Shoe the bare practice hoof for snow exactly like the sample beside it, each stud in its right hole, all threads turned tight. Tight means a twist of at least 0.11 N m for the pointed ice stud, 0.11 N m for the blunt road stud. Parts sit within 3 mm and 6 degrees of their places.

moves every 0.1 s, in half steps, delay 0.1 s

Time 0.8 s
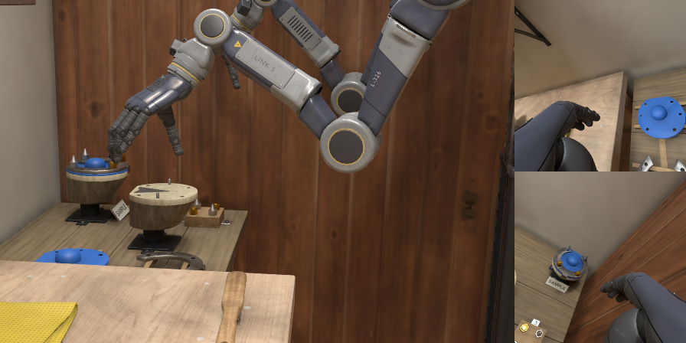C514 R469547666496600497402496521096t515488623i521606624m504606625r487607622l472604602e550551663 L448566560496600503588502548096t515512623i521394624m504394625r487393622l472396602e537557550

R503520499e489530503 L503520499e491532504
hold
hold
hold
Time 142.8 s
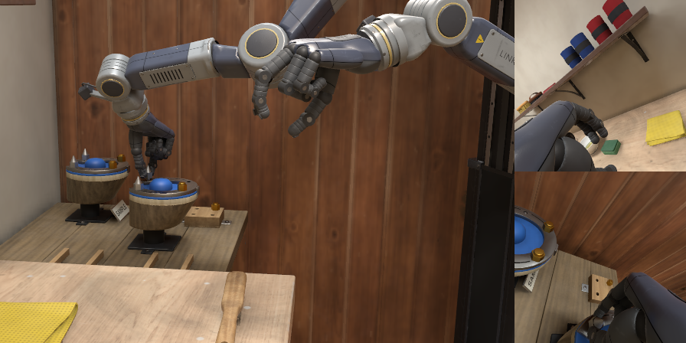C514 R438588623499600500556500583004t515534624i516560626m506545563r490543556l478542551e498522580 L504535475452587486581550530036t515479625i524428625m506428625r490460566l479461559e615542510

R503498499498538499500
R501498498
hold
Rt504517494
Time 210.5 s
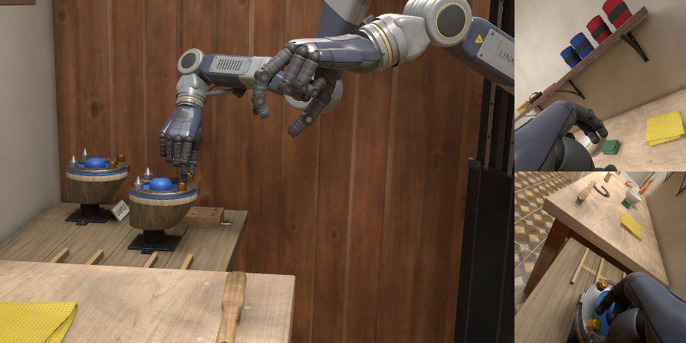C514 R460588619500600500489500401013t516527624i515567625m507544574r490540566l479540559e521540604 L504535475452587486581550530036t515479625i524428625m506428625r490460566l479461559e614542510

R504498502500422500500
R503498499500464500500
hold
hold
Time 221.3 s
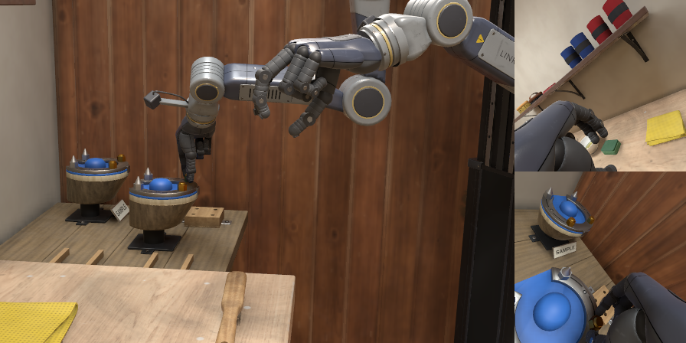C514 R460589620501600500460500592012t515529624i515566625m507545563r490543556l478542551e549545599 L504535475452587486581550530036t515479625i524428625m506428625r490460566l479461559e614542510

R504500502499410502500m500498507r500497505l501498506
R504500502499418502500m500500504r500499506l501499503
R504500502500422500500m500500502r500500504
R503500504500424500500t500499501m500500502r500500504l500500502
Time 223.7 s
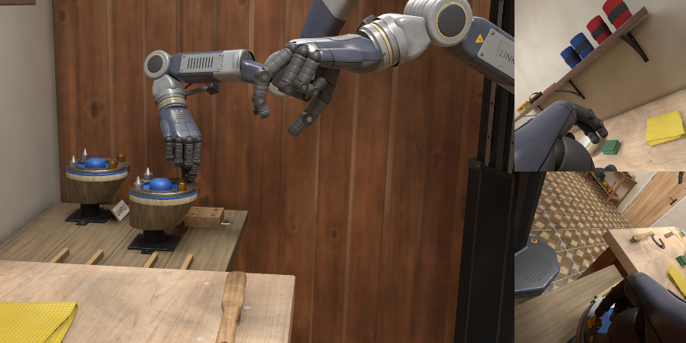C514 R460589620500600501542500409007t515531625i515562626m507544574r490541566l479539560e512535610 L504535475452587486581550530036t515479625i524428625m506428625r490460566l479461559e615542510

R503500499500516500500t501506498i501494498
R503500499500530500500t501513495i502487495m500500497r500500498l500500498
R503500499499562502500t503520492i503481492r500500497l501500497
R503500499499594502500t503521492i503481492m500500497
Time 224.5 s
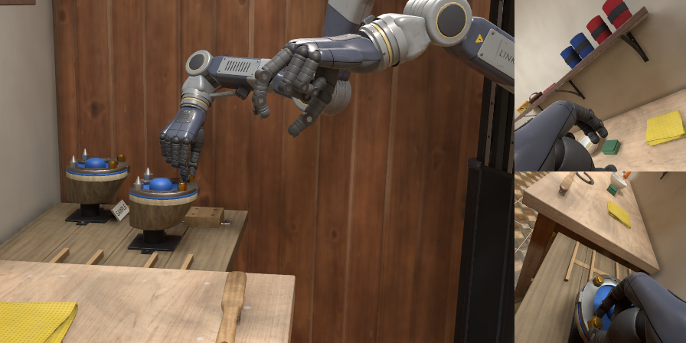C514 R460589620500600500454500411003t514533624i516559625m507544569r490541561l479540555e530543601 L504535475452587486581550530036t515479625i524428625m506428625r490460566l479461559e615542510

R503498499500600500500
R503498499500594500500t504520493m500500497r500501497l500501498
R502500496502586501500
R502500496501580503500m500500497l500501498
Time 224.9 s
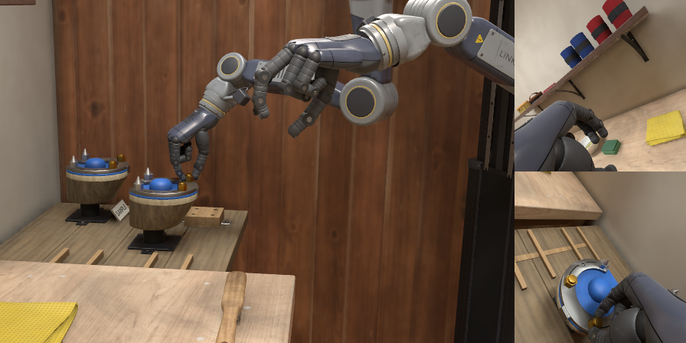C514 R460589620501600500405501469003t514534624i516560625m507544566r490541558l479540553e552545597 L504535475452587486581550530036t515479625i524428625m506428625r490460566l479461559e614542510

R502498496499576502500t504520493m500501498r500501498
R502498496500574500500
R502500496501574498500
R500498496503576499500r499501499l500501499
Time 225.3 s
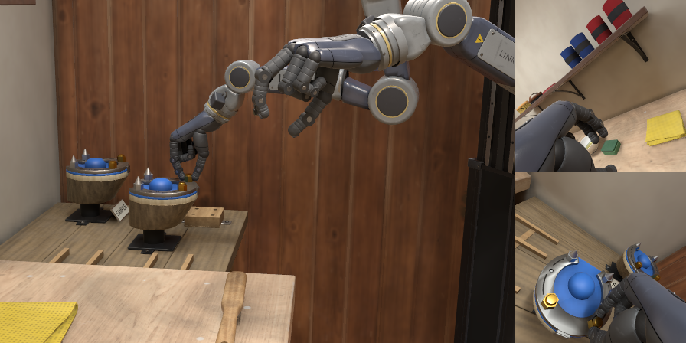C514 R460589620500600499404501528004t514534624i516560625m507545563r490542556l478541551e562544599 L504535475452587486581550530036t515479625i524428625m506428625r490460566l479461559e614542510

R500498496503584499500
R501498498502592501500
R501498498502600501500
R499498497501606498500
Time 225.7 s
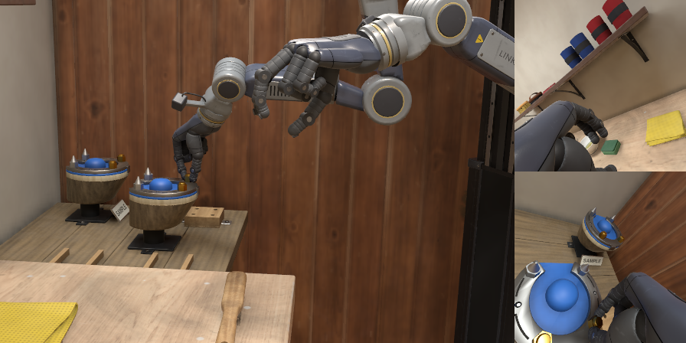C514 R460589620500600499440500580004t514534624i516560625m507545563r490543555l478542550e556545600 L504535475452587486581550530036t515479625i524428625m506428625r490460566l479461559e614542510

R499498497501610498500
R500498500501610498500
R500498500501608498500t505519493
R500496500501608498500
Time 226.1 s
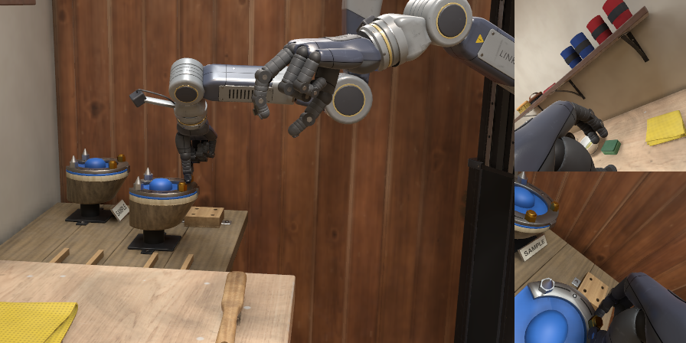C514 R460589620499600500517501598004t514534624i516560625m507545563r490543555l478542550e535544595 L504535475452587486581550530036t515479625i524428625m506428625r490460566l479461559e614542510

R501496498499580497500
R501496498499536497500
hold
hold
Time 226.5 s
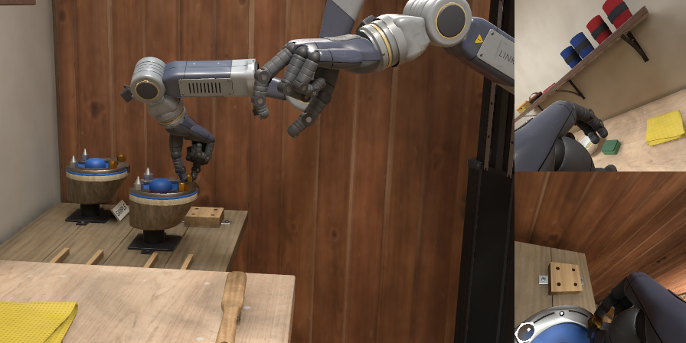C514 R460589620500600500568500574004t515534624i515560625m507545563r490543555l478542550e520539592 L504535475452587486581550530036t515479625i524428625m506428625r490460566l479461559e615542510

hold
hold
R500496500
R499494502
hold
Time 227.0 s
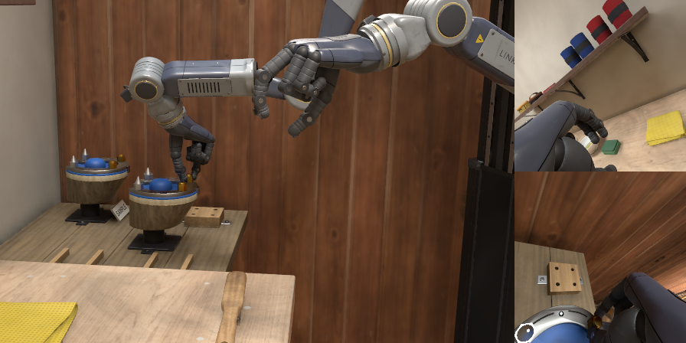C514 R460589620500600500568500574004t516534624i515560625m507545563r490543555l478542550e519539592 L504535475452587486581550530036t515479625i524428625m506428625r490460566l479461559e615542510

hold
R499494502500494500500t502513496i502486496
R499494502500482500500t501504499i501496499
R499494502502450501500t500499500i500501500
R500494500501416503500t500498500i500502500
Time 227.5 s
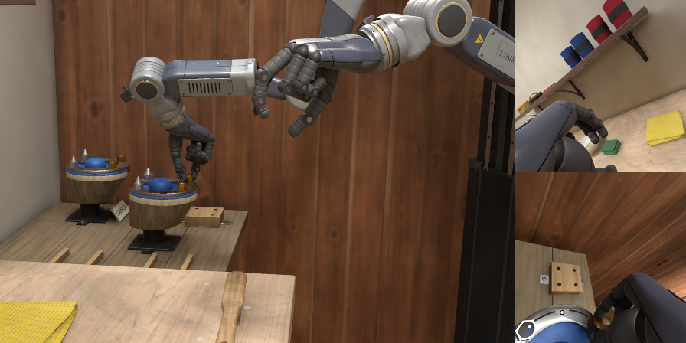C514 R460589620501600500563500578004t515534624i515561626m507545563r490543555l478542550e520539592 L504535475452587486581550530036t515479625i524428625m506428625r490460566l479461559e615542510

R503496499500402500500t500497500i500502500
R503498499500398500500t500496500i500502499
R503498499500398500500i500502499
R503500499500400500500t500497500i500501500m500500501r500500501
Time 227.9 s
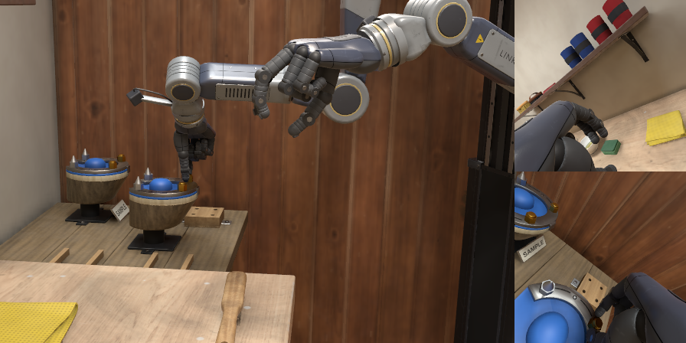C514 R460588620500600500498500600009t516530624i515564626m507545563r490543555l478542550e539544597 L504535475452587486581550530036t515479625i524428625m506428625r490460566l479461559e615542510

R503500499500400500500i500501500m500499505r500500503l500499501
R504500500500400500500m499498507r501497505l501498505
R504500502500408500500m499499504r500498506l501497505
R504500502500418500500m500500502r500499503l501498506
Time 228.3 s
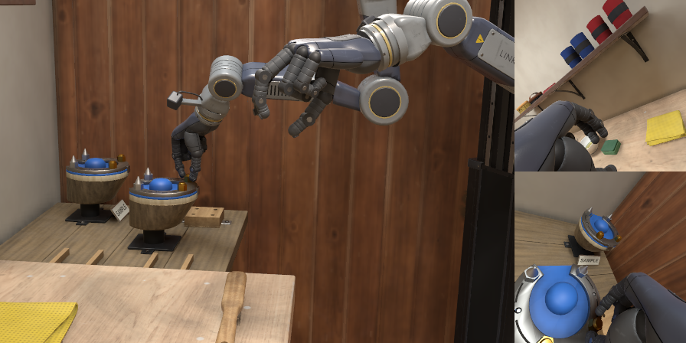C514 R460588619501600500429500570012t515528624i515566625m507544568r490542558l478541552e557545600 L504535475452587486581550530036t515479625i524428625m506428625r490460566l479461559e614542510

R504500502498424499500m500500502r500500502
R503500504497424501500r500500502l500501503
R501500503499424502500m500500502l500500502
R502500501500422500500m500500502r500500502
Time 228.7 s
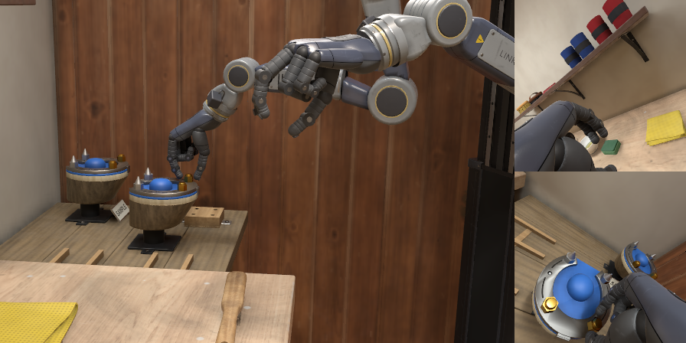C514 R460588620501600500401501517012t515528624i515566625m506543570r490540563l479539558e561544599 L504535475452587486581550530036t515479625i524428625m506428625r490460566l479461559e614542510

R503500499500418500500m500500502r500500502
R503498499499412502500m500500502r500500502
R503498499500404500500m500500502
R502498501500400500500r500500501
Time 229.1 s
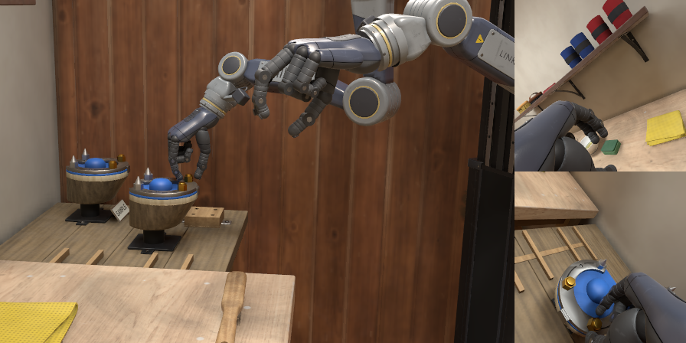C514 R460588620501600500410501456012t515528624i515566625m507543573r490540565l478539559e548545597 L504535475452587486581550530036t515479625i524428625m506428625r490460566l479461559e614542510

R502498501500398500500
R502498501500398500500
R504498502500398500500
R504498502501398498500
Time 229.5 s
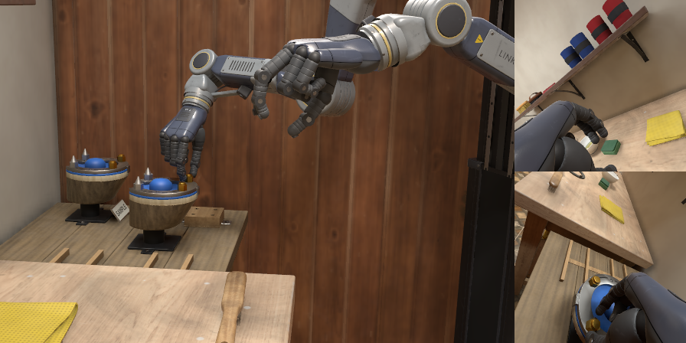C514 R460588620500600500466500406012t515528624i515566625m507543574r490540566l478539559e526542602 L504535475452587486581550530036t515479625i524428625m506428625r490460566l479461559e614542510

R502498501501398498500
R502498501500416500500
R504498502500456500500
hold
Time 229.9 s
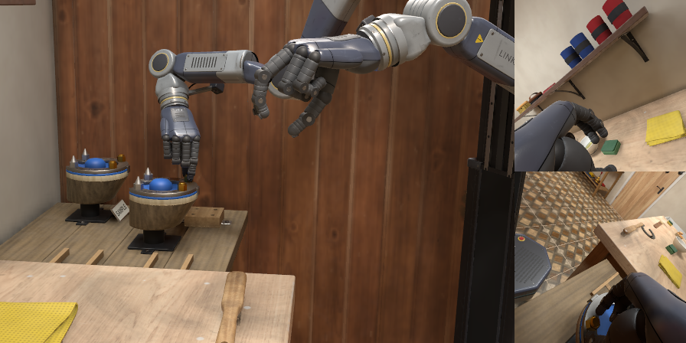C514 R460588620500600500537500407012t515528624i515566625m507543574r490540566l478539559e513535610 L504535475452587486581550530036t515479625i524428625m506428625r490460566l479461559e615542510

hold
hold
hold
R501500498
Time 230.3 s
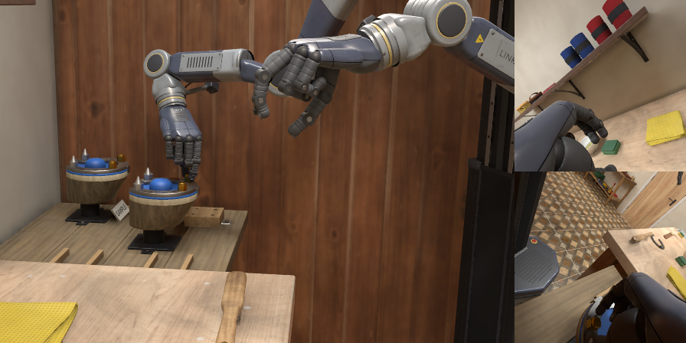C514 R460588620500600500542500409012t515528624i515566625m507543574r490540566l478539559e512535610 L504535475452587486581550530036t515479625i524428625m506428625r490460566l479461559e615542510

R502502496
hold
hold
hold
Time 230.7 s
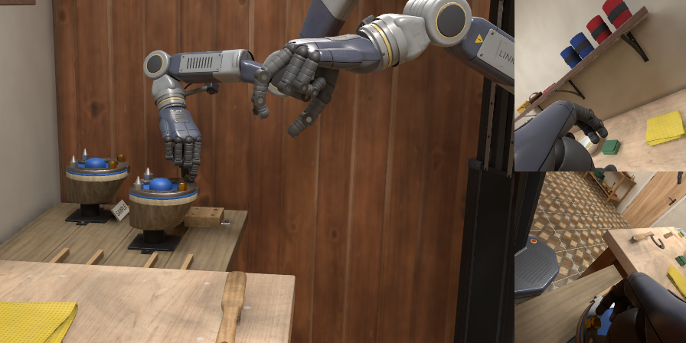C514 R460589620500600500542500409012t515528624i515566625m507543574r490540566l478539559e512535610 L504535475452587486581550530036t515479625i524428625m506428625r490460566l479461559e615542510

R504500500t500505500i500497500
R504500500500502500500
R503500499500504500500i500496500
R503500499500508500500t500504500i500496500
R503498499500516500500t499499500i500496500
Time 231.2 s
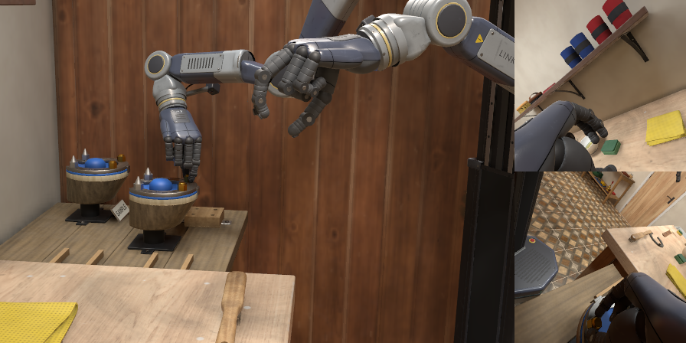C514 R460589620501600500540500408006t516532624i515563625m507543574r490540566l478539559e512535610 L504535475452587486581550530036t515479625i524428625m506428625r490460566l479461559e615542510

R503498499500528500500i500496500
R503500499501556503500t501508498i501494498
R503500499501582503500t502523492i503481492m500500498r500500498l500501498
R503498499500592500500t504534485i506470484m500500497r500500497l501500497
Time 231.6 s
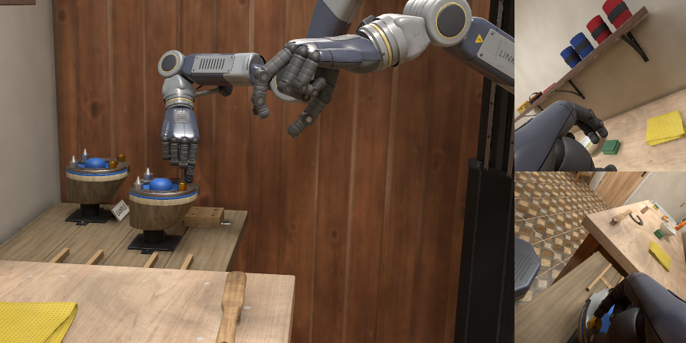C514 R460589620500600500508500400005t515532624i516560625m507543574r490540566l478539559e517537608 L504535475452587486581550530036t515479625i524428625m506428625r490460566l479461559e615542510

R503498499500592500500t505536482i507468482m500500497l501501497
R503498499500592500500i507468483m500500497r500500497l501501497
R503498499500594500500m500500497r500500497
R504498497500594500500m500500497l500500498
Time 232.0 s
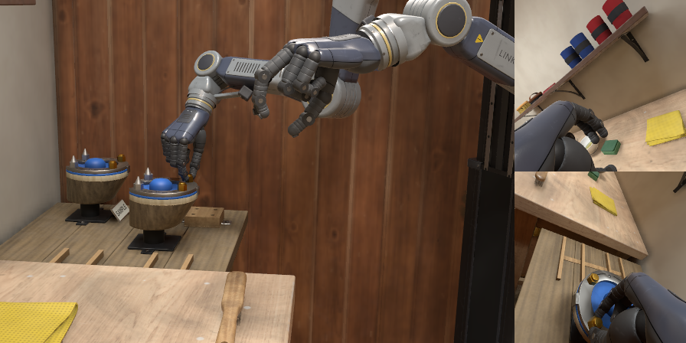C514 R460589620501600500440501420002t514534624i516559625m507543570r490540562l479540555e531543600 L504535475452587486581550530036t515479625i524428625m506428625r490460566l479461559e615542510

R502498496502592501500m500500497r500500497l500500498
R501498498502588501500
R501498498499586502500t507535483i507467482m500500497r500501497l500501498
R501498498499582502500
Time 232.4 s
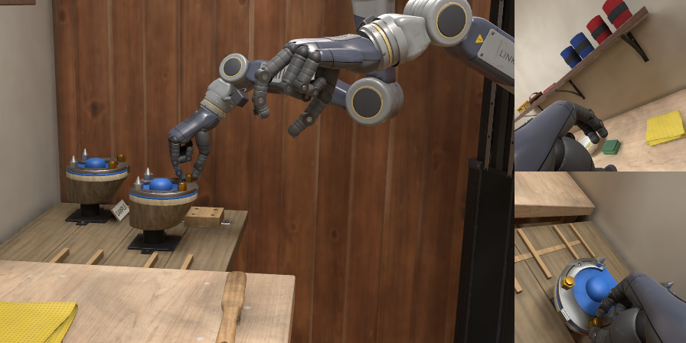C514 R460589620501600500403501477002t513534624i516560625m507543567r490540559l479540553e552545597 L504535475452587486581550530036t515479625i524428625m506428625r490460566l479461559e614542510

R501498498502578501500m500500497l500501498
R501498498502576501500m500501498r499501499
R502498496500576500500
R501498498500576500500
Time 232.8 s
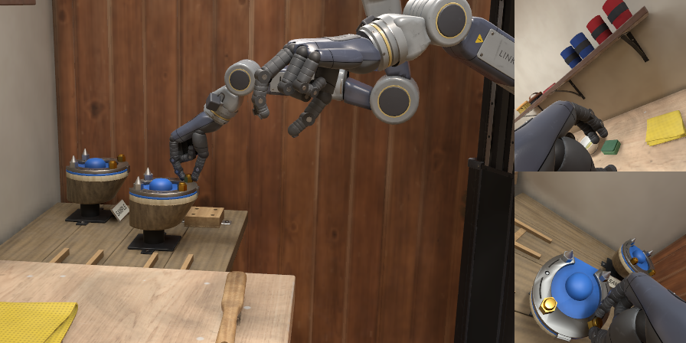C514 R460589620500600500406500535002t513534624i516560625m507544564r490541557l478541551e562544600 L504535475452587486581550530036t515479625i524428625m506428625r490460566l479461559e614542510

R501498498500572500500t508534483m500501499r500501499
R501496498501566498500
R501496498501558498500
R503496499501552498500
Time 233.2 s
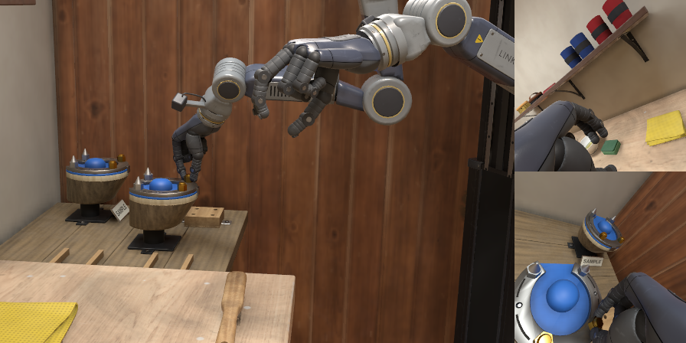C514 R460589620500600500436500577003t511535623i516559625m507545563r490542556l478541551e557545600 L504535475452587486581550530036t515479625i524428625m506428625r490460566l479461559e614542510

R503496499501546498500
R503496499501542498500t513534483i506468483r500501500
R504496500500538500500
R504496500500530500500t516534483
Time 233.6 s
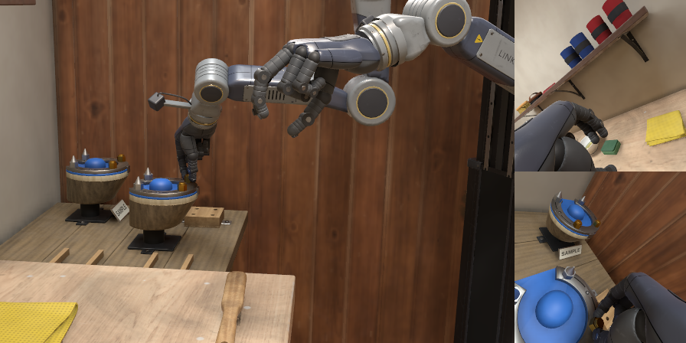C514 R460589620500600500465500594002t508535623i517559625m507545563r490543556l478541551e549545599 L504535475452587486581550530036t515479625i524428625m506428625r490460566l479461559e614542510

R504496500501516498500
hold
Rt518535483
hold
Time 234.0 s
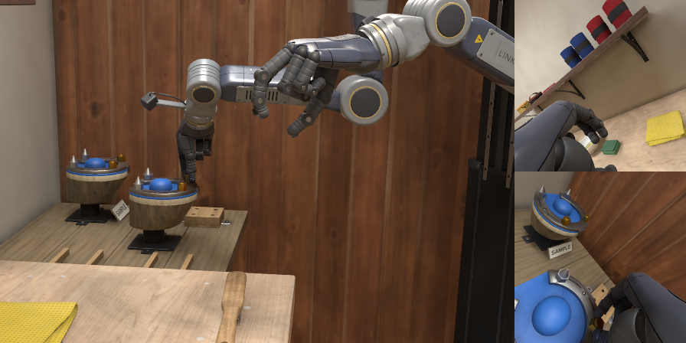C514 R460589620500600501475499597002t508535623i517559625m507545563r490543556l478541551e546545598 L504535475452587486581550530036t515479625i524428625m506428625r490460566l479461559e615542510

Rt513524491i503478491
Rt503506498i500495498
Rt500499500i500501500
Rt500498500i500502500
Rt501497500i500503500
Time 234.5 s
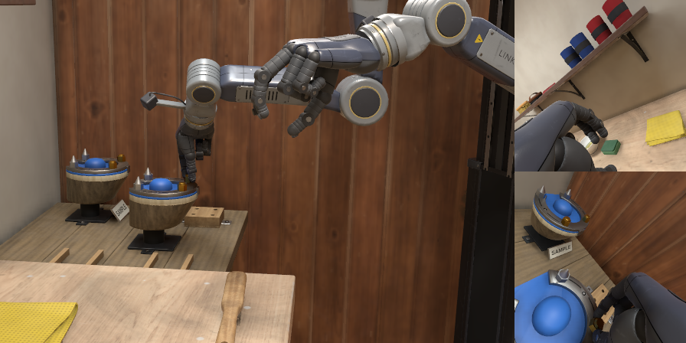C514 R460589620500600501475499597004t507534623i517561625m507545563r490543556l478541551e546545598 L504535475452587486581550530036t515479625i524428625m506428625r490460566l479461559e615542510

R504498500t502494500i500505500m500500501r500500501l500500501
Rt504488501i499512500m500499505r500498503l500499503
Rt505490501i499512500m500498507r500497504
Rt505494501i499505500m499498508r500497504l501498505
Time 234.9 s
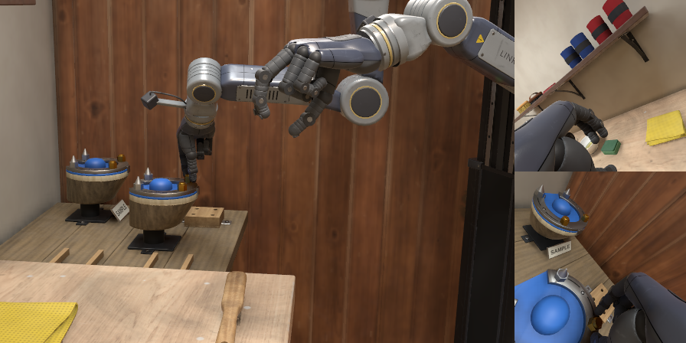C514 R460589620500600501475499597014t509527623i516568625m507545564r490542557l478541552e546545598 L504535475452587486581550530036t515479625i524428625m506428625r490460566l479461559e615542510

Rm499500506r500499506l500500504
R502492501t502500500m500500504l500500503
R502472501l500500502
R503454504499500502500t501500500r500500502
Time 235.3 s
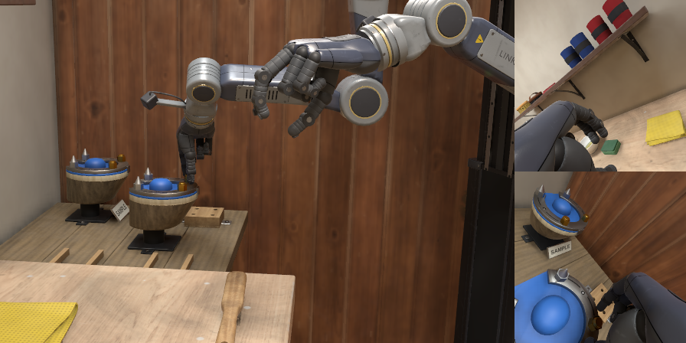C514 R460588620500600501475500597022t514521624i516573625m506543573r490540564l478540557e545545598 L504535475452587486581550530036t515479625i524428625m506428625r490460566l479461559e614542510

R503450508502496505500t501500500m500500501l500500501
R504454513504488509500l501500501
R506456523507482513500
R507456530509478518500
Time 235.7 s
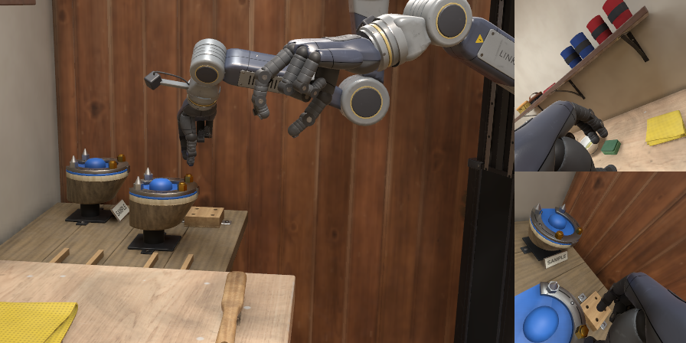C514 R460578621497600502471497596022t515521624i515573625m507543574r490540566l478540558e547545599 L504535475452587486581550530036t515479625i524428625m506428625r490460566l479461559e614542510

R508456533510474519500l500499501
R508458533510474519500
R507458535510476521500
R507458535510476521500
